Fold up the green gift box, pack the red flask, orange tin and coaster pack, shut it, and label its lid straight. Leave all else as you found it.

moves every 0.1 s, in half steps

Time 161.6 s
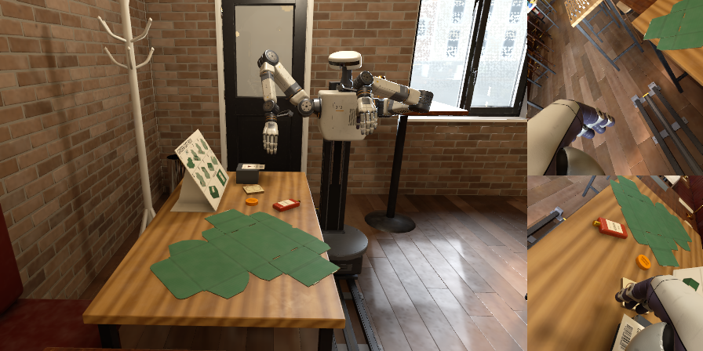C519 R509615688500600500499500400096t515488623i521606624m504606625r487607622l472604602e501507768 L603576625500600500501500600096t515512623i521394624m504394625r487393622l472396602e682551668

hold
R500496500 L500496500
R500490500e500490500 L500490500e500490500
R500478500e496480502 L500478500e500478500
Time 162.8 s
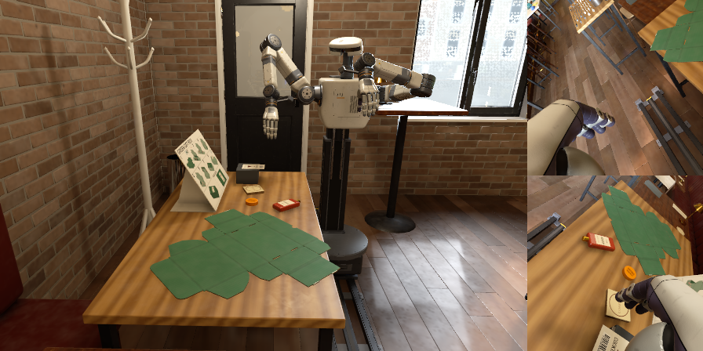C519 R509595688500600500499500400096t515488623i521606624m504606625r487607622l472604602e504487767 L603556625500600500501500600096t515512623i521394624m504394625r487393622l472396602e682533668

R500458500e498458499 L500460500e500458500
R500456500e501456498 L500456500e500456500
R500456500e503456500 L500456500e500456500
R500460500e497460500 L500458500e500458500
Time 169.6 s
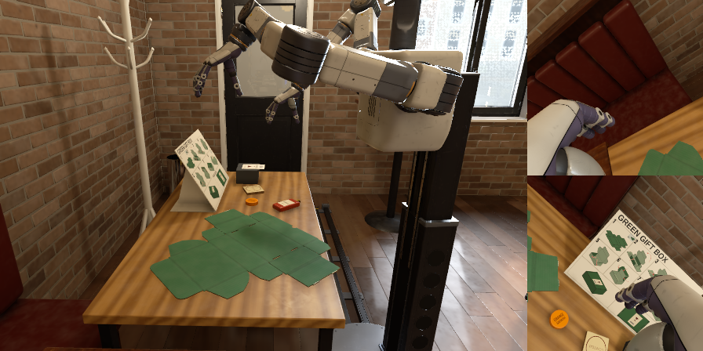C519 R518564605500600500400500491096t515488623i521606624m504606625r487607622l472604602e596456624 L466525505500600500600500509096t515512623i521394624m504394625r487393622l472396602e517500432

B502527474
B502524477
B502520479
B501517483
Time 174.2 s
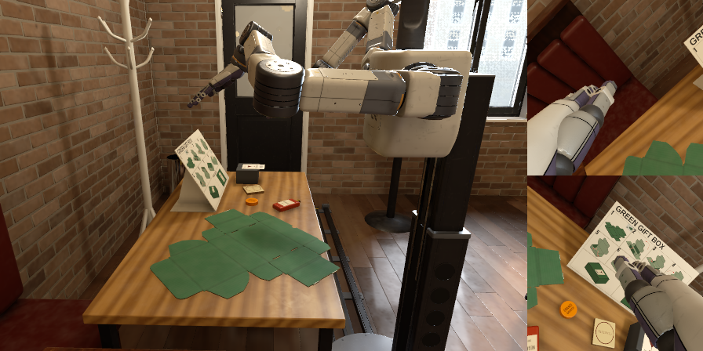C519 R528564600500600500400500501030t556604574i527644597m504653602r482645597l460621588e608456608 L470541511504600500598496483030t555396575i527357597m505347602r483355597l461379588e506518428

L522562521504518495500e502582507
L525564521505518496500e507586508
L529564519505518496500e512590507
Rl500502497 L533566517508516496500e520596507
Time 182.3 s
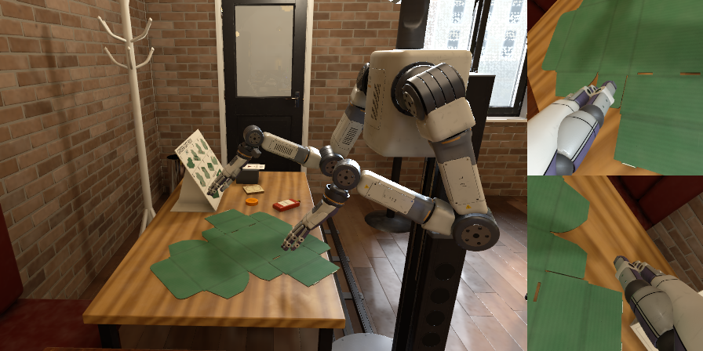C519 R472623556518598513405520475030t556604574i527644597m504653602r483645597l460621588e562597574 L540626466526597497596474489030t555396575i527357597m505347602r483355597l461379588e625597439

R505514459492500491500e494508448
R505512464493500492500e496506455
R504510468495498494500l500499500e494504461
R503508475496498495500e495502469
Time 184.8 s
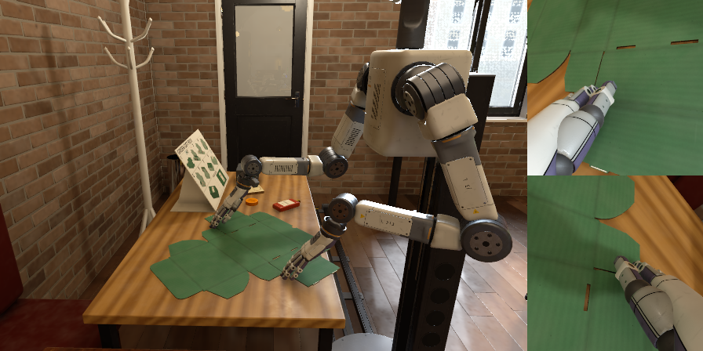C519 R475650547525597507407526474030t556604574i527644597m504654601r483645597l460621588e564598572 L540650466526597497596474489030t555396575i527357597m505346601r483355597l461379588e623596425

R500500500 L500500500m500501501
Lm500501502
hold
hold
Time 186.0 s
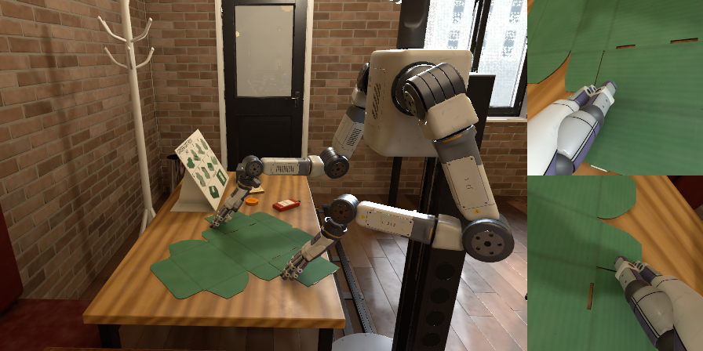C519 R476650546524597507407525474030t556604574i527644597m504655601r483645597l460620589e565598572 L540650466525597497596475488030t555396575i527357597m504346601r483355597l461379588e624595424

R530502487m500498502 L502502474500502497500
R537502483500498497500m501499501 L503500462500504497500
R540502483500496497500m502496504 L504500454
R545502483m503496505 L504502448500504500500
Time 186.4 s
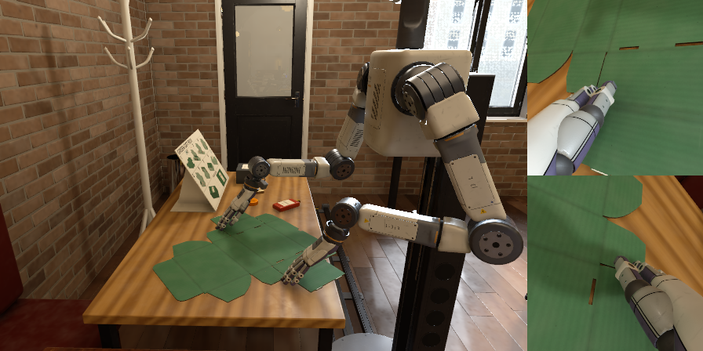C519 R483650543524597507407525473031t556604574i527644597m502655599r483645597l460621588e571600572 L540650458525597496596474486030t555396575i527357597m504345601r483355597l461379588e624593418

R551502485501496498500m503495505 L505502446500506500500m500502501
R558502488501496498500m503496505 L504502448500508497500
R563502492500494497500m503496505 L502500450500506497500m500503502
R568504496500494497500 L504502454501506498500
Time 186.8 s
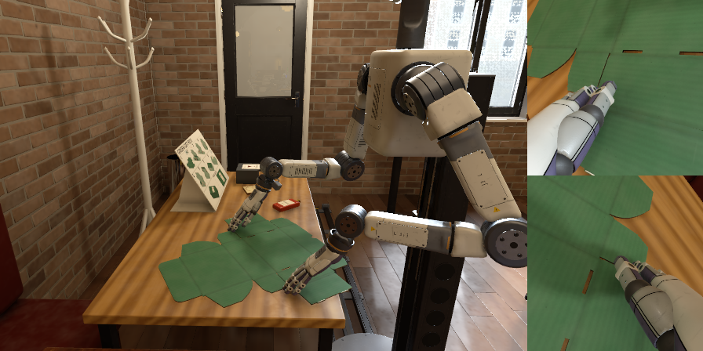C519 R494650541524597508408525471030t556604574i527644597m503654601r483645597l460621588e582602574 L541650447525597495595475482030t555396575i527357597m504346600r483355597l461379588e625589408

R573504499500494497500m504496505 L505502459501508498500m501504505
R576504504500494497500 L506502465498508499500
R578502508500494497500m504496504 L506502472498508499500
R579502511500494497500m504497503 L505502479500508497500
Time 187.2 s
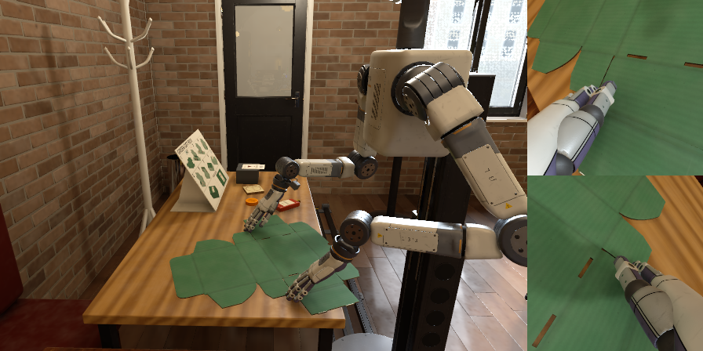C519 R510650542523597508409524467030t556604574i527644597m504654602r483645597l460621588e596601578 L542650440524597494594476477029t555396575i527357597m504347602r483355597l461379588e626584400

R578504515501494496500m504497503 L505502484500508497500
R577504517502494497500m504496504 L506504489500508497500
R577504517501494498500 L508504493500506497500
R574504518500494497500 L508504499500506497500
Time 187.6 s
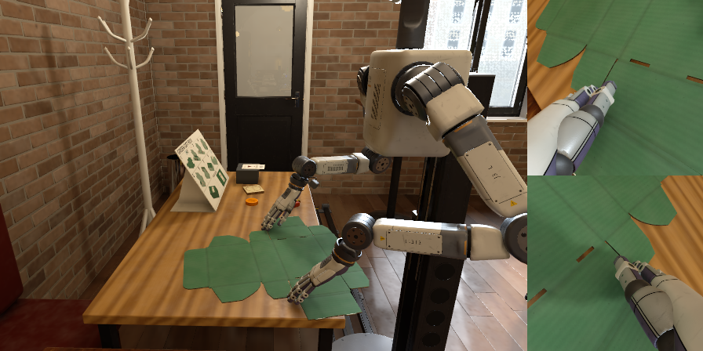C519 R526650545522597509410524465030t556604574i527644597m505653602r483645597l460621588e611597584 L543650437523597493593476472029t555396575i527357597m503347602r483355597l461379588e626581396

R570504517501494496500 L509502502500508497500
R564504518m502496504 L506502505500508497500
R558504516501496496500 L505504506500506497500m503503504
R549504514500496497500 L505504506500506497500
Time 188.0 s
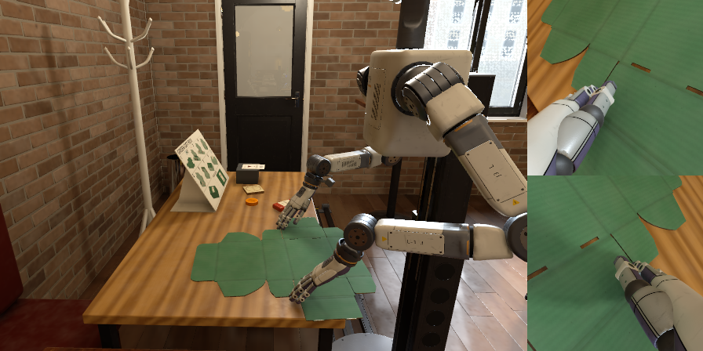C519 R539650548523597510411525462030t556604574i527644597m506653602r483645597l460621588e622590589 L544650437523597492592476468029t555396575i527357597m502347602r483355597l461379588e626580394

R542504511m501496505 L505502506m504502503
R531504508502498497500m501496505 L505502506
R521502505502498497500
R510502503m501495505 L504504505500504497500m504501502
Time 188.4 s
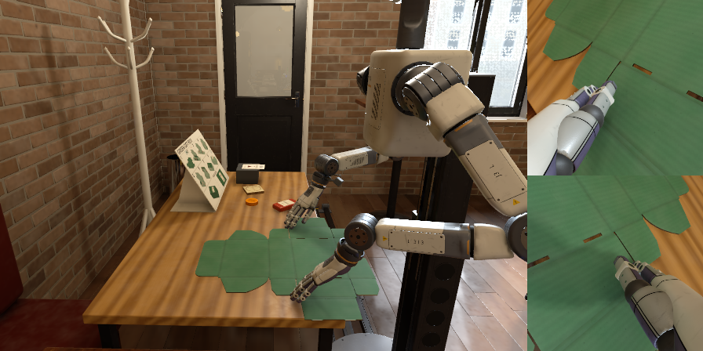C519 R545650550522597510411525461030t556604574i527644597m505653602r483645597l460621588e628586592 L545650437523597491591475467030t555396575i527357597m503347602r483355597l461379588e626580394

hold
Rm501496504l500499500 Lm505502502
Lm505504504
R502504501 L500500503
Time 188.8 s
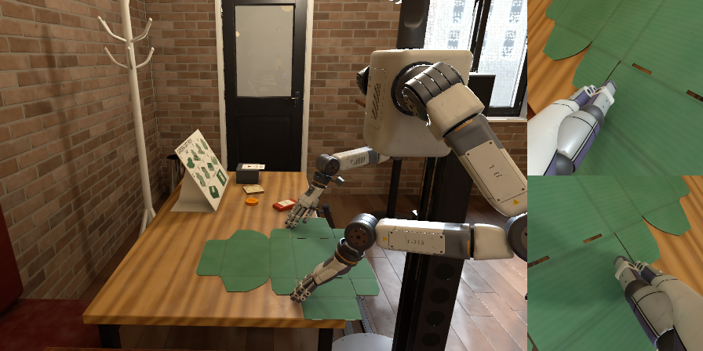C519 R546650550522597510411525461029t556604574i527644597m505653603r483645597l461619590e629586592 L545650437523597491591476466030t555396575i527357597m503346602r483355597l461379588e626580394

R515486494499490502500m501497503l499504495 L498484493501504498500m505502502
R534462481495480506500e528470523 L494462478503510500500
R559462471493472510500m502499501e543452529 L480464460504518505500
R577484470493470510500m500503497 L465488447506524512500m498498498
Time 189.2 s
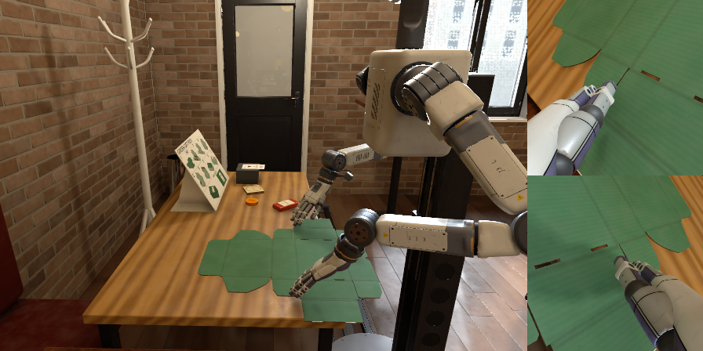C519 R552645547517598510416519450028t556604574i527644597m505650606r483645597l460620588e634580596 L543645433521597491589478460029t555396575i527357597m508348604r483355597l461379588e623574386

R590504469494470508500m499504496 L452510447510526517500m497498498
R589508471494472508500 L447516458511526518500m497499498
R590508472492472507500 L440520470514524518500
R592508473492472507500 L438524479516522519500
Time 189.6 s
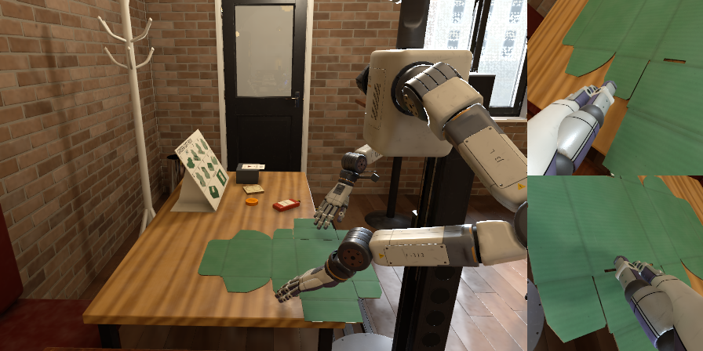C519 R571645540509599508427512432030t556604574i527644597m505653602r483645597l460621588e644567602 L531648424507600496581492442029t555396575i527357597m505347602r483355597l461379588e613566374

R583516472492472507500 L440526483519522519500
R567526470491474508500 L445524484517520517500e432484477
R553534472492476507500l500502497 L443524480514518518500e457514501
R539540477492478504500 L444524486514518518500e479544525
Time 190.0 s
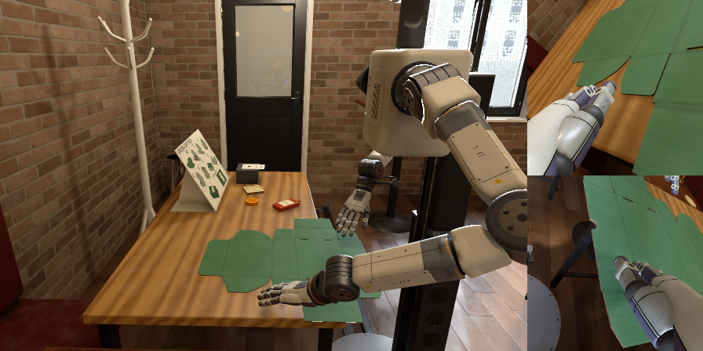C519 R586650534502600503441504419030t556604574i527644597m505653602r483645597l460621588e645560606 L518653420494600508572510431029t555396575i527357597m505347602r483355597l461379588e600564370

R526542482492484504500 L444524488515520516500e487566545
R514538491 L434528496515522516500e472578559
R502534497 L423534503516524515500
R497532500 L418538507518526513500
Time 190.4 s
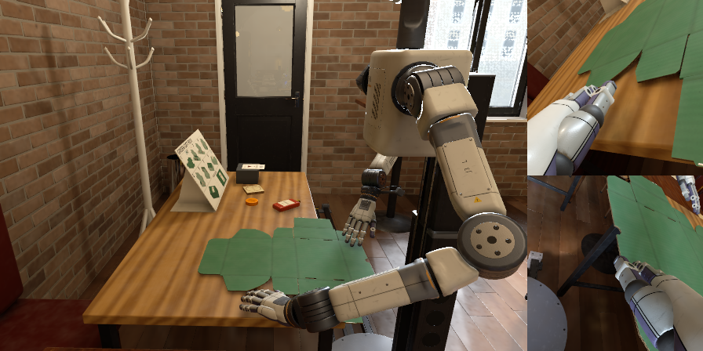C519 R590658531500600500447500415030t556604574i527644597m504654601r483645597l461620588e642564606 L504659420485597521558526423029t555396575i527357597m505347602r483355597l461379588e593579381

R497530500500498500500 L422536507514524511500
R497518500m500499501 L454520506508514506500
Rm500499502r500500499 L486506502
hold
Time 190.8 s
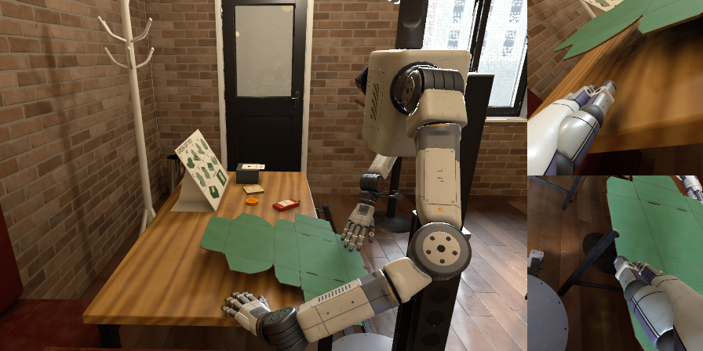C519 R589662532500600500448499415030t556604574i527644597m504654601r483645597l461620588e640566606 L493663421483594530548534419029t555396575i527357597m505347602r483355597l461379588e580586390

Rr499500500
Rm501497503r500500501
Rm501496504 L498502499
Rm501497503 L498502499
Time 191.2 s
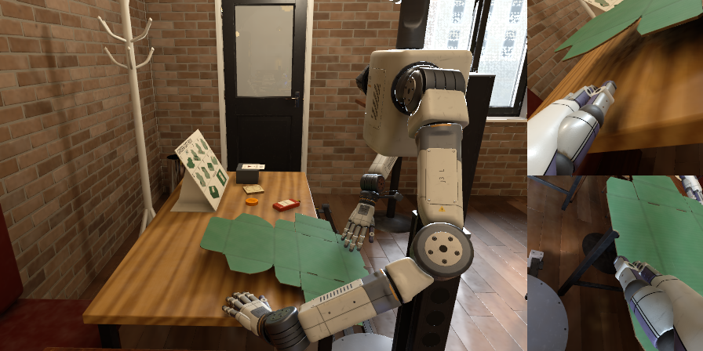C519 R589662532499600500448499415029t556604574i527644597m505653603r482646597l461620588e640566606 L494664421483594530548534419029t555396575i527357597m505347602r483355597l461379588e580586390

Rm500500499 L498502499
R500502500r500500499
Rm500501498
Rm500499500r500499500 L500500500
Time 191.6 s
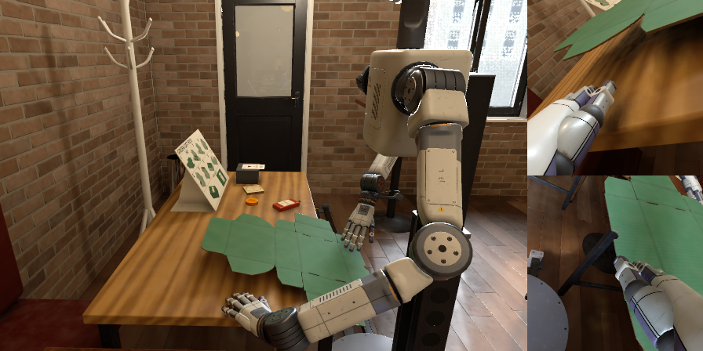C519 R589662532499600500448499415029t556604574i527644597m505653602r483645597l461621588e640566606 L494664421483594529548534419029t555396575i527357597m505347602r483355597l461379588e580586390

Rm500501500r500500501
Rm500501499 L496502522502504501500
Rm500501500 L486502559502510501500
Rm500499501r500498502 L481504586502514501500
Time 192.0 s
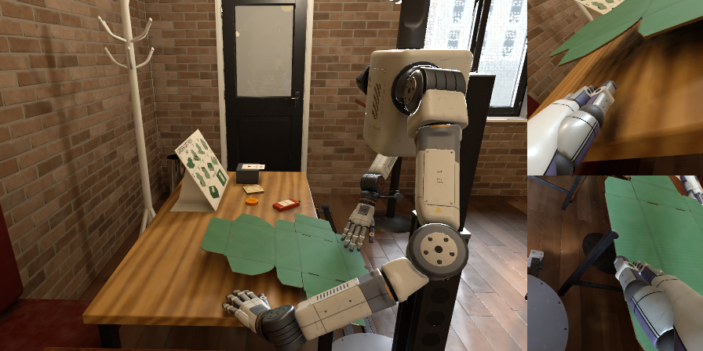C519 R589662531499600500448499415030t556604574i527644597m505654601r483646597l461621588e640566606 L492664426483594531545535418029t555396575i527357597m505347602r483355597l461379588e578587392

Rr500497503 L478502593502514501500
L481502593502514501500
R500500500m499499501r499500499 L483500590500514500500e465510531
Rm499500500 L485500591500514500500e462508531
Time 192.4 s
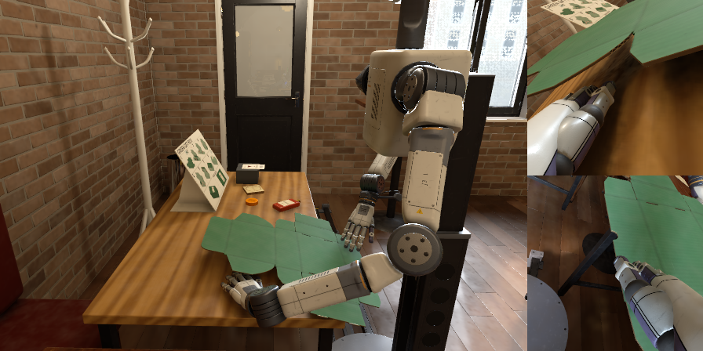C519 R589662531499600500448499415030t556604574i527644597m505653602r483644598l461621588e640566606 L488665446486593533536536414029t555396575i527357597m505347602r483355597l461379588e571591399

L484500593500514500500e463510537
L488500570500510500500e472508531
L493500532e486504515
hold
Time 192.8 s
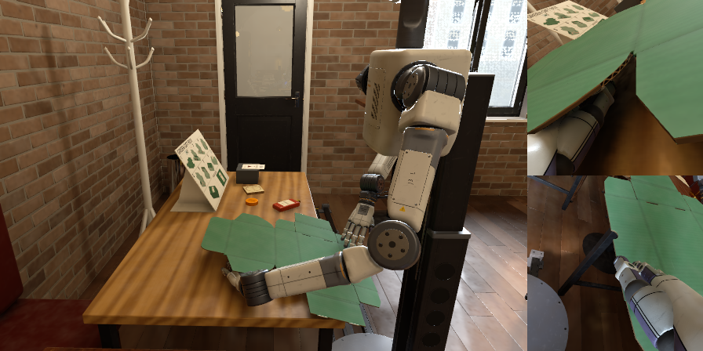C519 R589662532500600500448500415030t556604574i527644597m504654601r482645597l461621588e640566606 L486665460489594533530535411029t555396575i527357597m505347602r483355597l461379588e566592405

Rr500500501
hold
L500500500
Rr501500500
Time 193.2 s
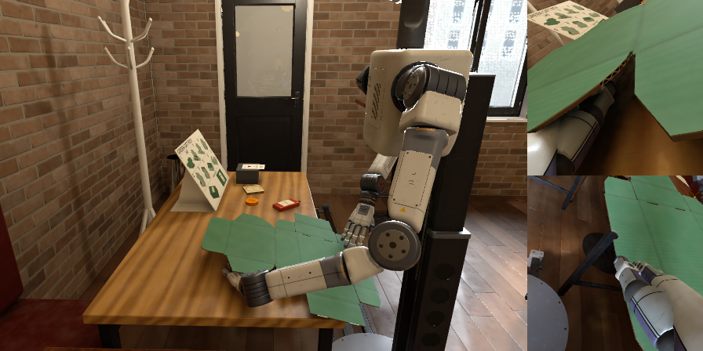C519 R589662532500600500448500415030t556604574i527644597m504654602r482645597l461621588e640566606 L486665460489593534530536411029t555396575i527357597m505347602r483355597l461379588e566592405

Rm501499501 L502498501
hold
Rl500499500
hold
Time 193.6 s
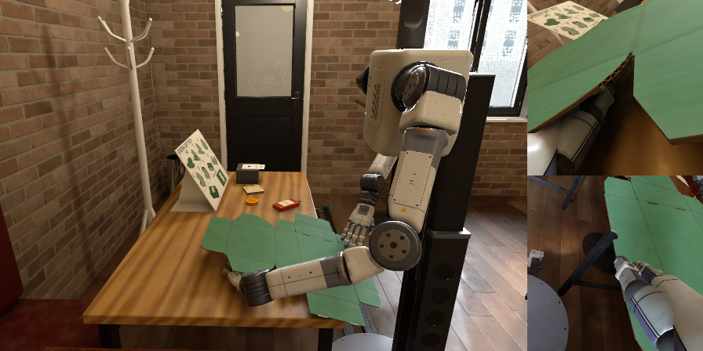C519 R589662531500600500448500415030t556604574i527644597m505653602r483645597l461621588e640566606 L486664460489593534530536411029t555396575i527357597m505347602r483355597l461379588e566592405

hold
R496468492496508502500l499504495
R489442482491518506500m499500500
R477452468488526509500 L500500500
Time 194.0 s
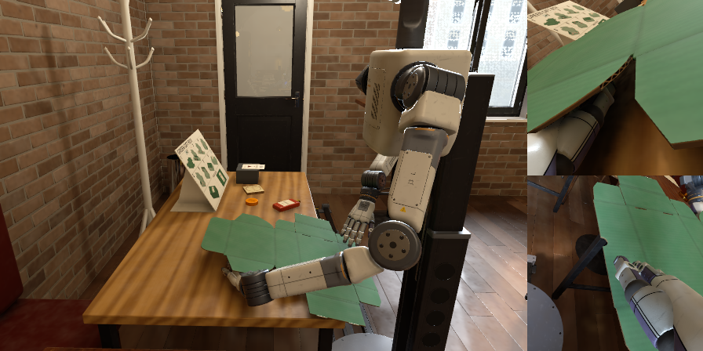C519 R588656530498600496443496418029t556604574i527644597m505653602r483645597l461620589e644563604 L486664460489593534530536411029t555396575i527357597m505347602r483355597l461379588e566592405

R461480456490532510500
R448496449491534508500
R440502446492532507500
R429508445494530508500
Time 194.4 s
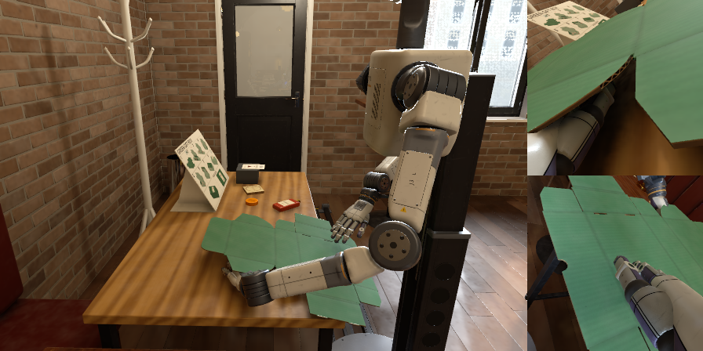C519 R578654519490599491426487434029t556604574i527644597m504653602r483645597l461621588e654568585 L486664460489593534530536412029t555396575i527357597m505347602r483355597l461379588e566592405

R419514445495528506500
R418524452498524503500
R427532461499520502500
R458534476
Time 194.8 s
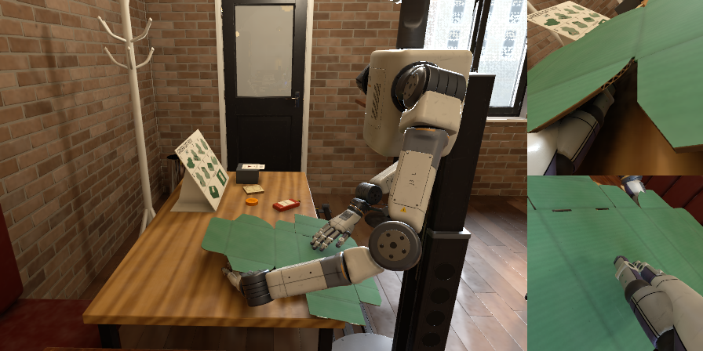C519 R561659509486599491416483449030t556604574i527644597m504654601r483645597l461621588e652579562 L486664460489593534530536412029t555396575i527357597m505347602r483355597l461379588e566592405

R486532492m500499501
R499534502500500500500
R503534502m500498503r500499501
R503528502m500498503r499498502
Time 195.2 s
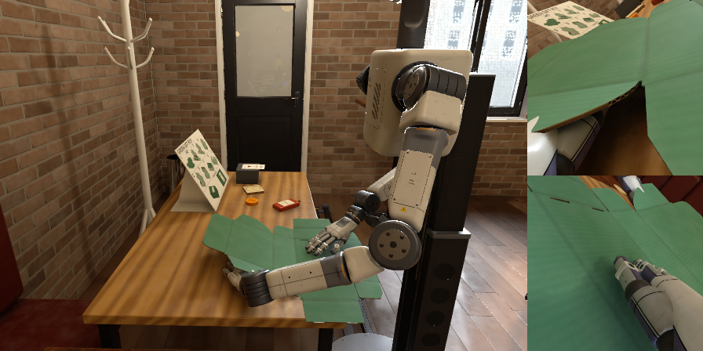C519 R559663508482598489416479451033t556604574i527646594m504658596r483648594l461621588e649581561 L486664460489593534530536412029t555396575i527357597m505347602r483355597l461379588e566592405

hold
Rm500495507r499496505
Ri500496505l500502497
Ri500495506m500492509r499495506 L497498498
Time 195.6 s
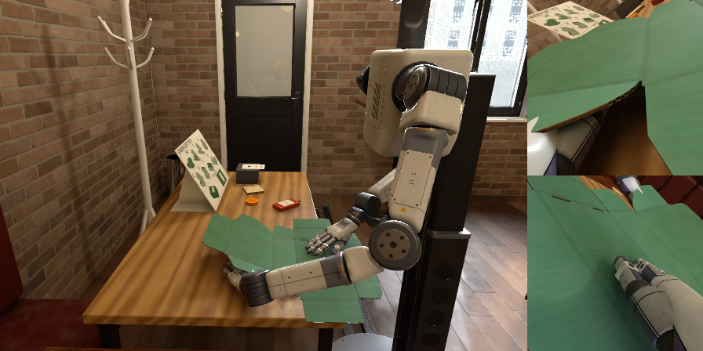C519 R559664508480597489416477451034t556604574i527647593m504658596r482648593l460622587e649581561 L486664460489593534530536412029t555396575i527357597m505347602r483355597l461379588e566592405

Rm500490511r499494507l499502496 L482492491500502500500
Ri500494507m500490512r500493508l499502496 L471484486500506500500
Ri500494507m500492510l500500499 L489468492500514500500
Ri500493507m500491510r500493508l500499500 L522454501500520500500
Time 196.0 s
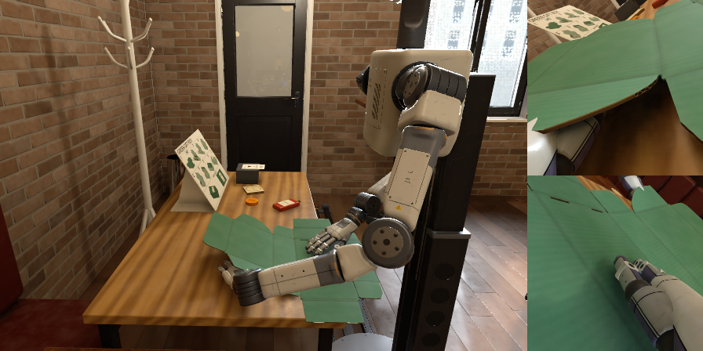C519 R558664507479597488416476451032t556604574i527645595m504657598r482647595l460621587e649581561 L483661458490593535525536410029t555396575i527357597m505347602r483355597l461379588e562590405

Ri499493507m500489512 L542452507500522500500
Ri499493507r499493508l499503496 L551460508498524499500
Ri499494507m500489512 L551474508498524499500
Ri500495506l500504495 L552484506500522500500
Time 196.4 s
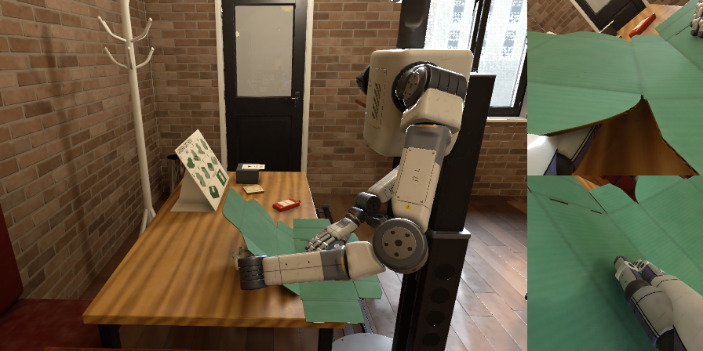C519 R558663507479597488416476451031t556604574i527644596m504655599r482645597l460620588e649582561 L493652460496593535510536407029t553396575i527357597m505347602r483355597l461379588e566588398

Ri500494507m501488512l500503496 L555494506500514500500
Rm500488513l500502497 L556502502500506500500t502500499
Rm500488513l500499501 L552504501t506501499e538494476
Rm500488513 L546504499
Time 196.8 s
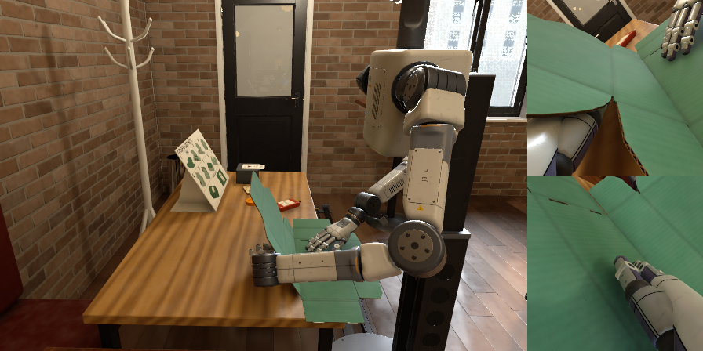C519 R558663507478597488416475451030t556604574i527643597m504655600r482645598l461620588e649582561 L504652460499594535504535407027t549394575i527357597m505347602r483355597l461379588e573587393

Ri499494506m500488512l499502497 L542502501t509502499
Rm500487513 L539500501t506502499
Rr499494505 L542502501
L540504500t510504500
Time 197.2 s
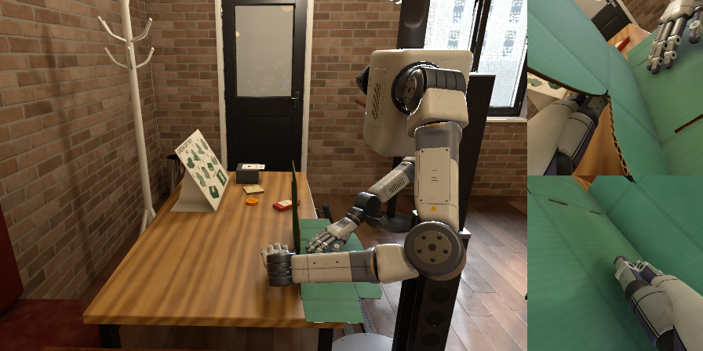C519 R558663507478597488416475451030t556604574i527643597m504655601r482644598l461620589e649582561 L513651461499593536505536407027t552394573i527357597m505347602r483355597l461379588e579586390

L538510499
L536516499t504502501
Rr500495505 L536520499t507504501l500501500
L531522498
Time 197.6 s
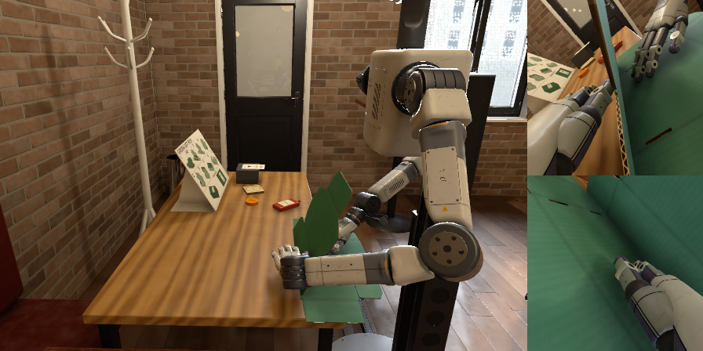C519 R558663507478597488416475451030t556604574i527643597m504655601r482644598l460620589e649582562 L521654461499593536504536407028t555395573i527357597m505347602r483355597l461379588e585585388

Ri500495506m501487513 L518516499
Lt505503502l499496495
Rm501486513r500495506 Lt507504501
Ri499495505
